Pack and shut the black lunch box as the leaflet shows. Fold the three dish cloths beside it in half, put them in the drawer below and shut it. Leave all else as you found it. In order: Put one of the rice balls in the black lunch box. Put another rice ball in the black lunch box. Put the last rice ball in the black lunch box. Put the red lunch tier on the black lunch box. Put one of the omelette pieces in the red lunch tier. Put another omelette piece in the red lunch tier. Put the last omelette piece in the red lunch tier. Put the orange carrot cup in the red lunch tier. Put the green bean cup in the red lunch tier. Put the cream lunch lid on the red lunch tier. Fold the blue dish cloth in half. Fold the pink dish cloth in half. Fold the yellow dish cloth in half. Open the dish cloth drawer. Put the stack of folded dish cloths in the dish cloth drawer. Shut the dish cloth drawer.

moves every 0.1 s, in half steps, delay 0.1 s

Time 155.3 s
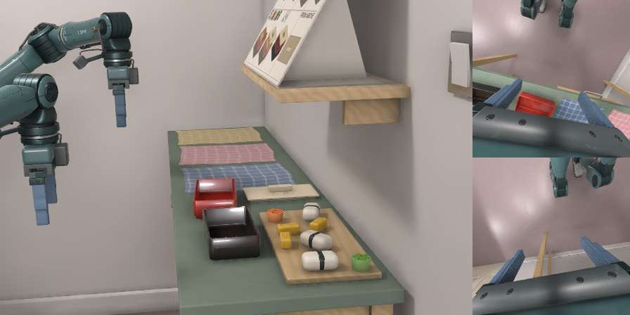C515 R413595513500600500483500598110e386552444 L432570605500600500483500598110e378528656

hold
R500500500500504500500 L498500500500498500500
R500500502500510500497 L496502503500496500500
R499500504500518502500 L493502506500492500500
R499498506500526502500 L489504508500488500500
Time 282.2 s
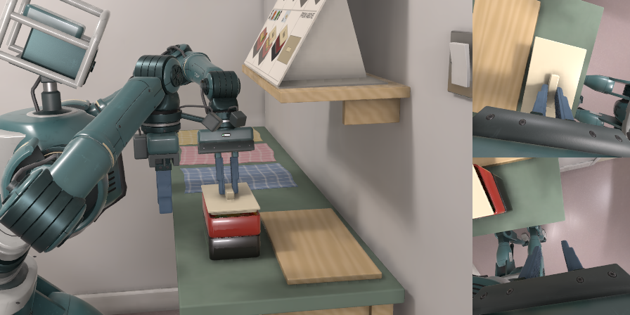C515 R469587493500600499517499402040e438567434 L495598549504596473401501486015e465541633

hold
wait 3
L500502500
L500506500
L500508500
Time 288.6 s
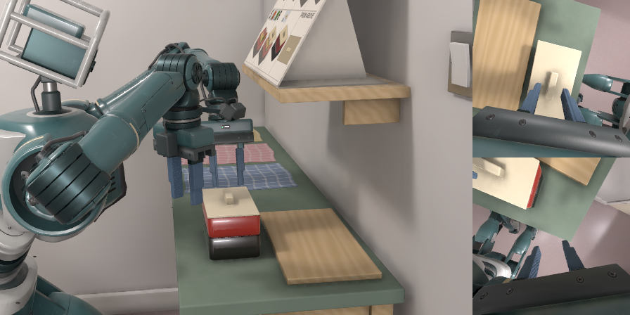C515 R478587503502600502570500429043e447559438 L494594550504597475401501487040e464540633

R521500522502466498500 L496492519506500501500
R521502522502466500500 L493492526507500503500
R521502522504464499500e513484512 L492492530507500503500
R523500522504464499500 L491492535506500501500
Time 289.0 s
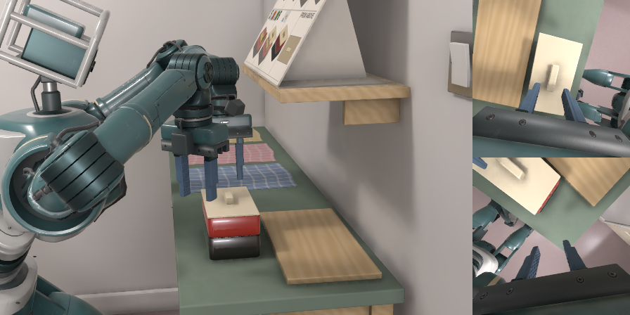C515 R482588508502600504586500450046e451556441 L493592554503598479401500487043e463539635

R523500522502464500500 L492492539506500501504
R523502522504464499503 L490494541509500502500
R523502522504464497500 L489494543509500502500
R524500519504464497500 L487492548506500501500e480490531
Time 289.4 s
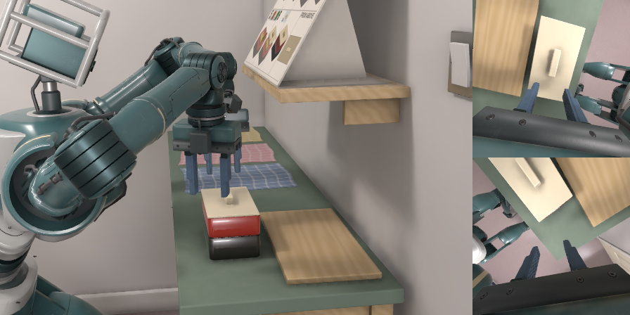C515 R487588513500600506597501475049e454553444 L491590562502599484401500487047e461537640

R525500521502466500500 L488494550506500501500
R523502520502468500500 L487496548506500501500
R520502518502470500500 L489496543506500501503
R515500513502478498500 L491496535504500501500
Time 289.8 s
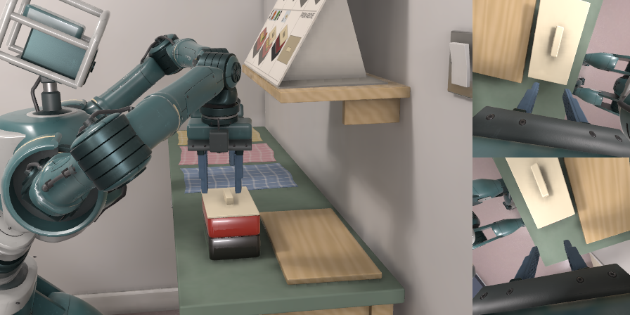C515 R492588517499600508600501500049e459551448 L489589572502599489401500487047e457536646

R512500510502484498500 L493498526504500501500
R507502505502492500500 L497500513
R502500502
R500500500500500500500 L500500500
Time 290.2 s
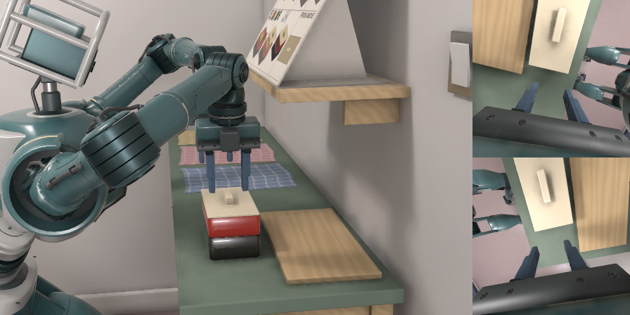C515 R495588519499600509599500513049e461551449 L487589578501600492401500487050e455536650

Re496492501
hold
hold
hold
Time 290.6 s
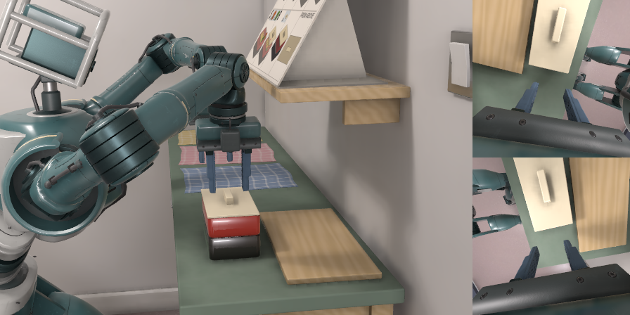C515 R495588519499600509599500513049e461550449 L487588578501600492401500487050e455535650

hold
B499502500
B499504500
B499507500
B498510500
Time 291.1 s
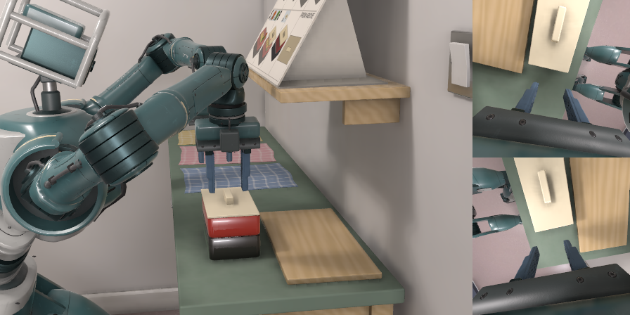C515 R495588520499600509599500513049e460550450 L487589578501600492401500487050e455535651

B498513500
R498498500 B497515500
B497518500
B497521500
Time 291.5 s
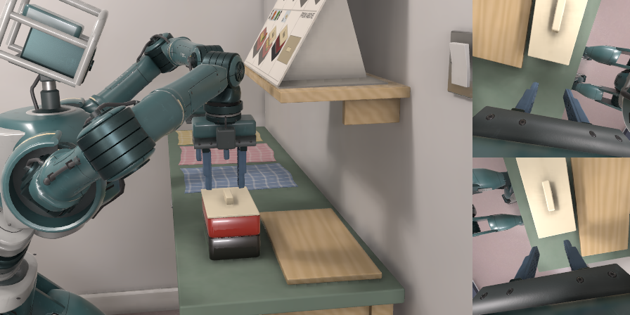C515 R493588525499600509599500513049e459550455 L485589583501600492401500487050e453535656

B497523500
B496526500
B495528500
B495530500
